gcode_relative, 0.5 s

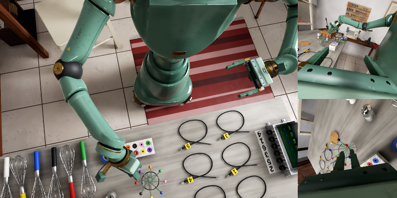R 645 -199 162, 51 30 -81, -34 -79 -51, 18. L 303 203 229, 29 -95 -7, -96 -29 3, 110. Camera 562 -155 956, -26 2 -97, 3 100 2

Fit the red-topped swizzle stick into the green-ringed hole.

T1 G91 G1 X22.7 Y16.4 Z-40.1 A0.0 B0.5 C0.5 S18.0
